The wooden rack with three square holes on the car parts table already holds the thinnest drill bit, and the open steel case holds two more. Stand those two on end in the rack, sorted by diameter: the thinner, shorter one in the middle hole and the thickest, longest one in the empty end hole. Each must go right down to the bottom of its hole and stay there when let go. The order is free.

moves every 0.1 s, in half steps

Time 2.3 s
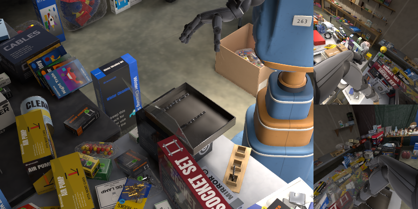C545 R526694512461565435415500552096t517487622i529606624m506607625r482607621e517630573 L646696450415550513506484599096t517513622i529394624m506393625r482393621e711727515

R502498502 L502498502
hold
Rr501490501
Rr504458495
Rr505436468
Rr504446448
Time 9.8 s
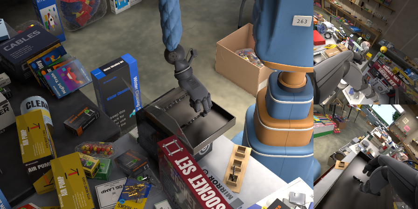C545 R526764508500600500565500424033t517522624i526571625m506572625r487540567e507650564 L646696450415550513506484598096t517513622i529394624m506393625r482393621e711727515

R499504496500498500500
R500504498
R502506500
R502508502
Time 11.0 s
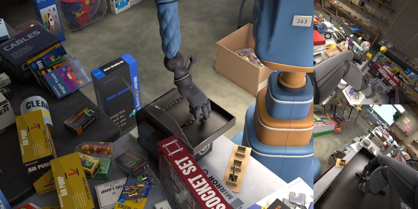C545 R525771507500600500565500424033t517522624i526571625m506572625r487540567e505656562 L646696450415550513506484598096t517513622i529394624m506393625r482393621e711727515

R502508502
R502508502
R502496502
Ri500501500
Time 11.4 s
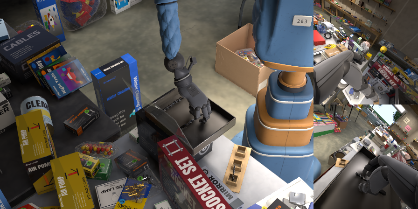C545 R525771507500600500565500424033t517522624i526571625m506572625r487540567e505657561 L646696450415550513506484598096t517513622i529394624m506393625r482393621e711727515

hold
hold
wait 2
R502496502
R502494502t500503500i500497500m500497500
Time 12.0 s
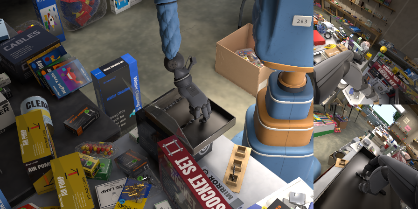C545 R525771507500600500565500424033t517522624i526572625m506572625r487540567e505657562 L646696450415550513506484598096t517513622i529394624m506393625r482393621e711727515

Rt500505500i500495500m500494500
hold
Rt500504500i500495500m500494500
Rt500504500i500495500m500494500
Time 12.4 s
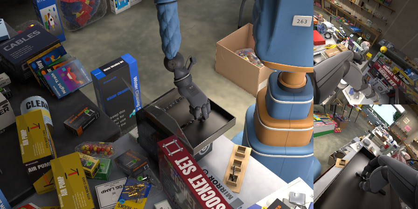C545 R525771507500600500565500424022t517527624i525566625m506565625r487540567e505657562 L646696450415550513506484598096t517513622i529394624m506393625r482393621e711727515

Rt500504500i500495500m500494500
Rt500504500i499495500m500494500
Rt500504500i499495500m500494500
Rt500504500i499494500m500494500
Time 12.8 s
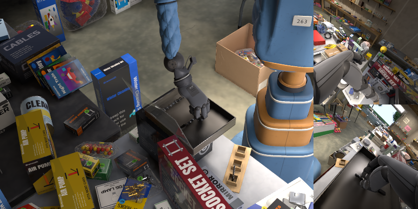C545 R525771507500600500565500424011t517532624i525560625m506558625r487540567e505657562 L646696450415550513506484598096t517513622i529394624m506393625r482393621e711727515

Rt500504500i499494500m500494500
Rt499500500i499494500m500499499
Ri499494500
Rt501512497i500495498m500493497r500500499
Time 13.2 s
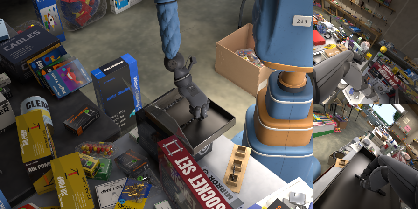C545 R525771507500600500565500424009t516530624i524555626m506556625r487540567e505657562 L646696450415550513506484598096t517513622i529394624m506393625r482393621e711727515

Rt503523492i499492495m500489495r500500497
Rt504531487i499488493m500486493
Rt504529488r500500497
Ri499486494m500486493r500500497
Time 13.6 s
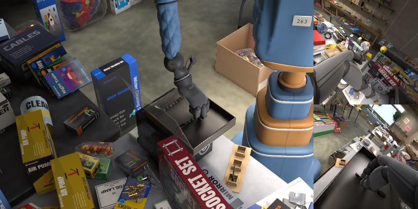C545 R525771507500600500565500424005t517534623i524556624m506555625r487540563e505657562 L646696450415550513506484598096t517513622i529394624m506393625r482393621e711727515

Rt503527489r500500497
Rr500500497
R502494502
R502486502r500500497
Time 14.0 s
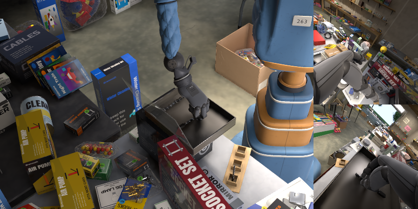C545 R525770507500600500565500424005t517534623i524556624m506555625r487540560e505656562 L646696450415550513506484598096t517513622i529394624m506393625r482393621e711727515

R502472502
R504456501500500498500
R510444500499502496500r500501499
R523442498496504489500
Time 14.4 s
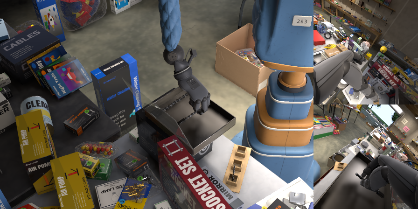C545 R526762507502600500565498424005t517534623i524556624m506555625r487540558e508649563 L646696450415550513506484598096t517513622i529394624m506393625r482393621e711727515

R535444494491506478500
R550452490488510472500m500485492r500501499
R560460490489510468500
R566466491489510466500
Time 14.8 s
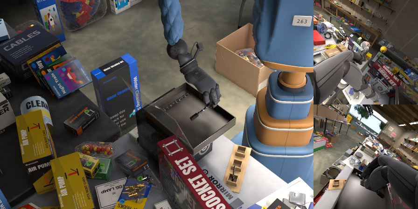C545 R539751504524597491556478420005t517534623i524556624m506555625r487542557e505649571 L646696450415550513506484598096t517513622i529394624m506393625r482393621e711727515

R570470495489510466500
R571470500491508466500
R570472505491508466500
R569474509492508464500
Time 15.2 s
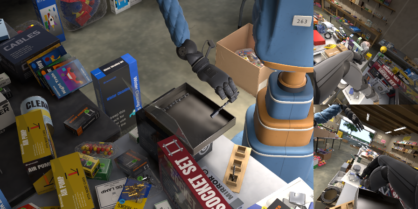C545 R553746504545588483545462419005t517534623i524556624m506555625r487542557e499660579 L646696450415550513506484598096t517513622i529394624m506393625r482393621e711727515

R566478515494508465500
R560480518494510465500
R556482519493512466500
R549488520493512466500
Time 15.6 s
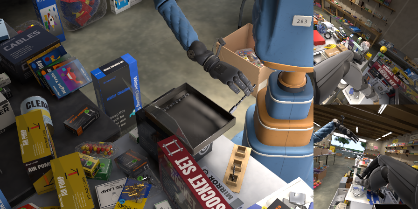C545 R567742506565572475526449418005t517534623i524556624m506555625r487542557e494677589 L646696450415550513506484598096t517513622i529394624m506393625r482393621e711727515

R541492521493514466500
R533498520493516466500
R526504516493518468500
R518512515495520471500e514584537
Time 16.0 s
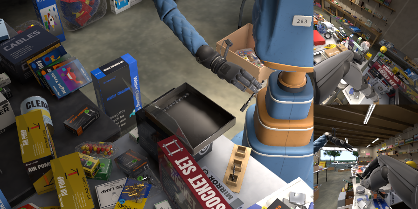C545 R575742509577550462499441420005t517534623i524556624m506555625r487542557e495693596 L646696450415550513506484598096t517513622i529394624m506393625r482393621e711727515

R514518512497522471500e521592546
R509526508496524473500
R503532505498524475500
R502540502498526475500
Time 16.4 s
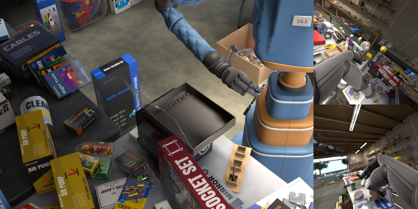C545 R576748510578534447473442423005t517534623i524556624m506555625r487542557e500713605 L646696450415550513506484598096t517513622i529394624m506393625r482393621e711727515

R502548502500528476500
R500554500500528478500
R500556500502528478500
R502560498502530478500
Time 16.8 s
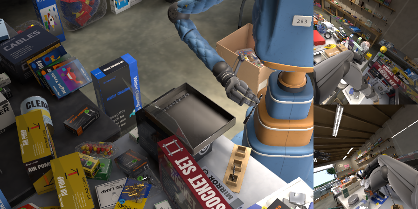C545 R575760509569521431447450432005t517534623i524556624m506555625r487542557e513731613 L646696450415550513506484598096t517513622i529394624m506393625r482393621e711727515

R503564496501530480500
R503564494501530480500
R501564492501530480500
R500560488501530480500
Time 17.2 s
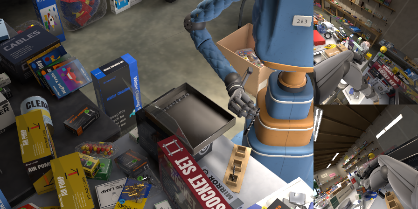C545 R575774507554511417426460446005t517534623i524556624m506555625r487542557e529746617 L646696450415550513506484598096t517513622i529394624m506393625r482393621e711727515

R497556483501530480500
R491550478499530480500
R486544473499530480500
R475534466499530482500
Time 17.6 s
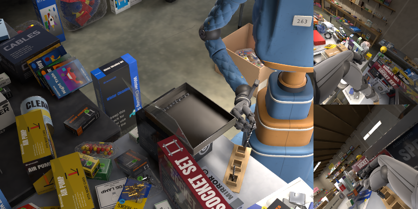C545 R572784502538504408412472463005t517534623i524556624m506555625r487542557e545756613 L646696450415550513506484598096t517513622i529394624m506393625r482393621e711727515

R468528462499530482500
R466520462501528484500
R469512467500522486500
R474506473500516488500
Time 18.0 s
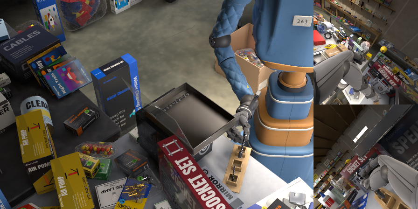C545 R564789492518500402403484483005t517534623i524556624m506555625r487542557e555761606 L646696450415550513506484598096t517513622i529394624m506393625r482393621e711727515

R479502480502514490500
R486500488i499486495m500484491r500501500
R493498493500504498500
hold
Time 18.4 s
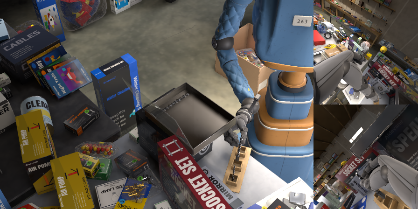C545 R561790489512500401401488488005t517534623i524556625m506554625r486543557e558762603 L646696450415550513506484598096t517513622i529394624m506393625r482393621e711727515

hold
hold
R500500502502500498500
R498504500503500496500
R498506500503500494500
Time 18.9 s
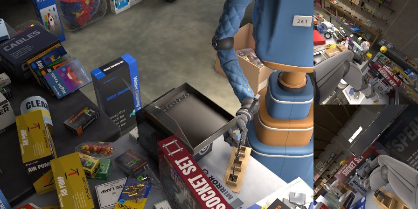C545 R561790489512501401401489488005t517534623i524556625m506554625r486543557e558762603 L646696450415550513506484598096t517513622i529394624m506393625r482393621e711727515

R498504500503500492500
R498506500503500494500
R500508500
R500508502
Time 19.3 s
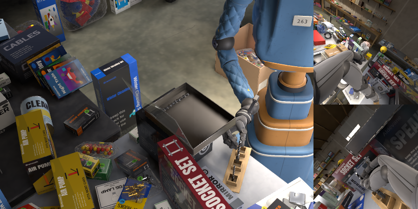C545 R560793489512503401401493488005t517534623i524556625m506554625r486543557e559762603 L646696450415550513506484598096t517513622i529394624m506393625r482393621e711727515

R500508502
R502508502
R502508502
R500510502
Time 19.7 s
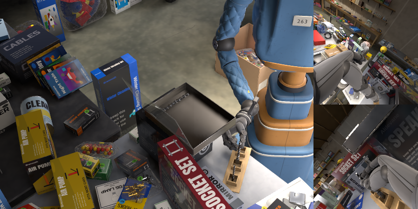C545 R560795489512503401401493488005t517534623i524556625m506554625r486543557e559762602 L646696450415550513506484598096t517513622i529394624m506393625r482393621e711727515

R500508502
R500508502
R500508502
R500508500
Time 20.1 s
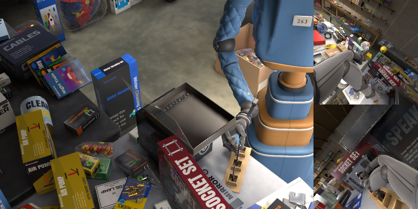C545 R560797489512503401401493488005t517534623i524556625m506554625r486543557e559763600 L646696450415550513506484598096t517513622i529394624m506393625r482393621e711727515

R502508502
R502506502
R500506502
R500504502
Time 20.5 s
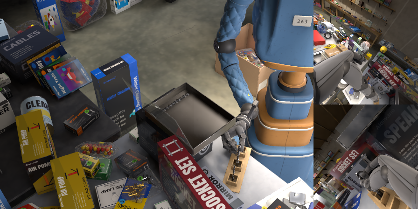C545 R560800489512503401401493488005t517534623i524556625m506554625r486543557e559763599 L646696450415550513506484598096t517513622i529394624m506393625r482393621e711727515

R500502502
R500502502
R502504502
R502506502
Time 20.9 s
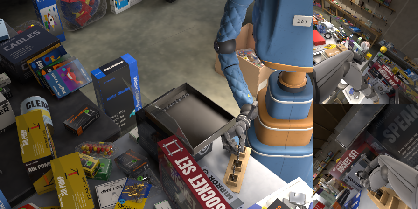C545 R560800489512502401401493488005t517534623i524556625m506554625r486543557e560763598 L646696450415550513506484599096t517513622i529394624m506393625r482393621e711727515

R500498502
hold
hold
R500498502
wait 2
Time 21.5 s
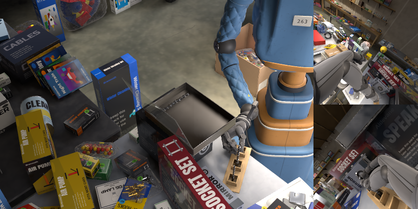C545 R560800489512503401401493488005t517534623i524556625m506554625r486543557e560763599 L646696450415550513506484598096t517513622i529394624m506393625r482393621e711727515

Rt502518494i499491496m500489494
Rt500504499i500498499m500497499
Rt500499500i500501500m500501500
Rt500499500i500502500m500502500
Rt500499500i500502500m500502500
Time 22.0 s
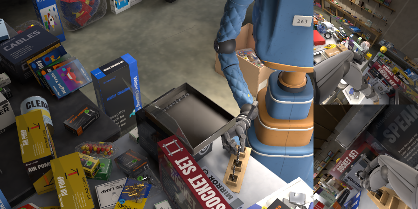C545 R560800489512503401401493488008t517532624i524557625m506556625r486543557e560763599 L646696450415550513506484598096t517513622i529394624m506393625r482393621e711727515

Rt500498500i500502500m500502500
Rt500494500i501508500m500509500r500499502
Rt500489500i501512500m500513500r500499505
Rt500489500i501513500m500514500r500499505
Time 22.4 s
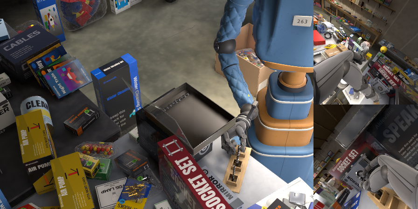C545 R560800489512503401401493488021t517526624i525564625m506564625r487542559e560763599 L646696450415550513506484598096t517513622i529394624m506393625r482393621e711727515

Rt499494500r500499505
Rr500499505
Rr500499504
Rr500499503
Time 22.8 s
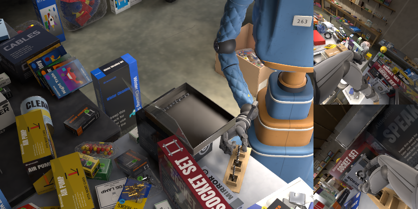C545 R560800489512503401401493488036t517520624i526573625m506573625r487541565e560763599 L646696450415550513506484598096t517513622i529394624m506393625r482393621e711727515

hold
R501496506
R499496518
R499494532
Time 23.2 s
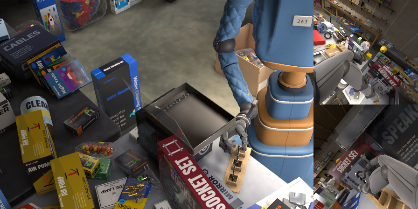C545 R560800491512503401401493488036t517520624i526573625m506573625r487540566e559763600 L646696450415550513506484598096t517513622i529394624m506393625r482393621e711727515

R502492547500496502500
R509488556499490506500
R520484554500482512500
R529478547499476518500
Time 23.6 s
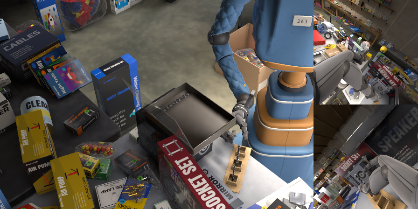C545 R563797502521504402403487478036t516520624i526573625m506573625r487540566e554760610 L646696450415550513506484598096t517513622i529394624m506393625r482393621e711727515

R527474543499472520500
R522472540501472520500
R518470537501470520500
R514468537501470520500t500498500i500503500m500503500
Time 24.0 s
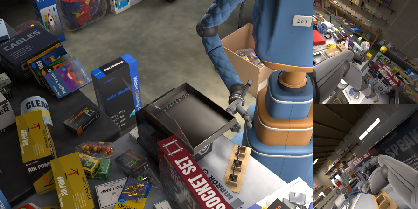C545 R569792511541510409414473458036t516520624i526573625m506573625r487540566e543754617 L646696450415550513506484598096t517513622i529394624m506393625r482393621e711727515

R508466536500472522500t500492500i501508500m500509500
R505464533502472523500t500487500i501513500m500514500
R503462529503472521500t500483500i502517500m500517500
R502462527503472521500t500481500i502517500m500518500
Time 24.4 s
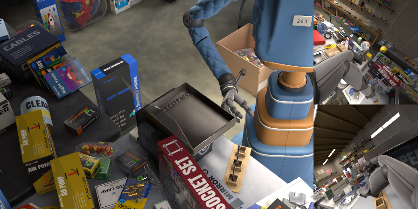C545 R570785518557520420430461440066t516506624i527589625m506589625r487540566e528744621 L646696450415550513506484598096t517513622i529394624m506393625r482393621e711727515

R500462524503470521500t501485500i502518499m500518499
R498462522503470521500t501485498i501513499m500514499
R497462520503472521500
R495462515502472523500
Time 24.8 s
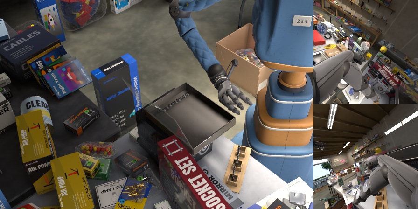C545 R570777523569532435452453426096t517489623i529604624m506605624r487540566e514730619 L646696450415550513506484598096t517513622i529394624m506393625r482393621e711727515

R494464511502472523500i500501500
R492466509505474521500
R489466506504474523500
R485466504504474523500
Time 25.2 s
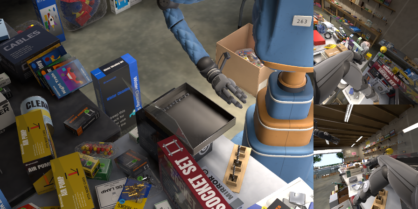C545 R567771525573547451477449417096t517488622i529605624m506605624r487540566e503714612 L646696450415550513506484598096t517513622i529394624m506393625r482393621e711727515

R482466499504474523500
R476468496504474525500
R473468493504476525500
R469468491504478527500
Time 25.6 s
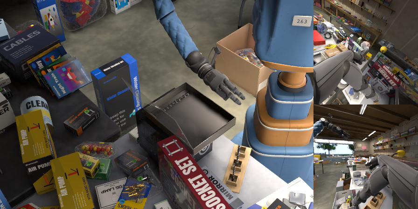C545 R562766524572560464499450414096t517488622i529605624m506605624r487540566e495694599 L646696450415550513506484598096t517513622i529394624m506393625r482393621e711727515

R465466488506478527500
R462466488505480529500
R456466485505482529500
R452466484505482529500
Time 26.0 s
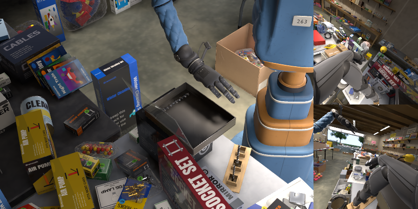C545 R553759521561576478523456413096t517488622i529605624m506605624r487540566e496669581 L646696450415550513506484598096t517513622i529394624m506393625r482393621e711727515

R448468485505484531500
R443470487507486534500
R441474486507486534500
R439478488507488534500
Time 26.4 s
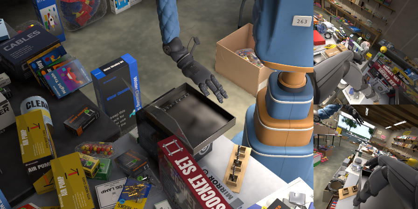C545 R540754518543589488543468415096t517488622i529605624m506605624r487540566e504651572 L646696450415550513506484599096t517513622i529394624m506393625r482393621e711727515

R437484492507488534500
R434490493507488532500
R432500495507488532500
R434510497505488531500e512494478
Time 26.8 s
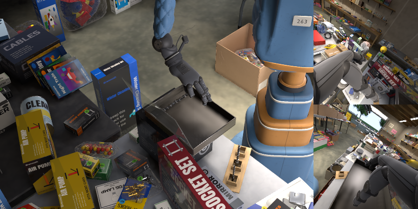C545 R524753516521598495556484419096t517488622i529605624m506605624r487540566e511642566 L646696450415550513506484598096t517513622i529394624m506393625r482393621e711727515

R439518500506488527500e503506482
R447522503504490523500e501512480
R459520503503492517500e501514480
R471516503502494512500
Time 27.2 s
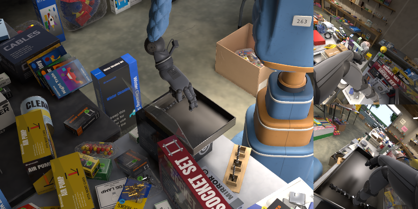C545 R511758516504600500564497423096t517488622i529605624m506605624r487540566e511644562 L646696450415550513506484598096t517513622i529394624m506393625r482393621e711727515

R485508504501498508500
R493502503
hold
hold
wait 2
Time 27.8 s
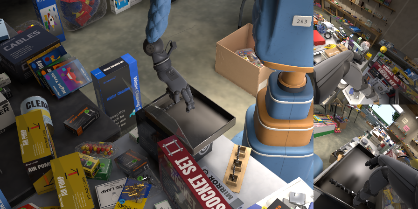C545 R508760516500600500565500424096t517488622i529605624m506605624r487540566e511645562 L646696450415550513506484598096t517513622i529394624m506393625r482393621e711727515

R504498503500498500500
R503502505
R503506505500500502500
R503508505500500502500
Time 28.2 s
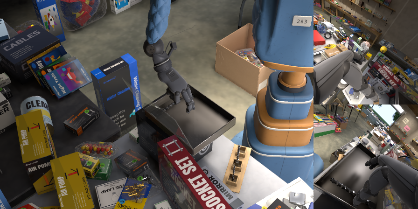C545 R508761517500600500565500424096t517488622i529605624m506605624r487540566e510646562 L646696450415550513506484598096t517513622i529394624m506393625r482393621e711727515

R504508503
R502508502
R502508502
R502508502
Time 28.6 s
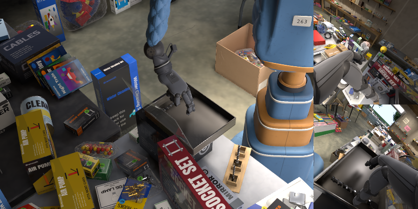C545 R508764517500600500566500425096t517488622i529605624m506605624r487540566e509648562 L646696450415550513506484598096t517513622i529394624m506393625r482393621e711727515

R502508502
R502508502t500501500
R502512502
R502496502500500500500t500504501
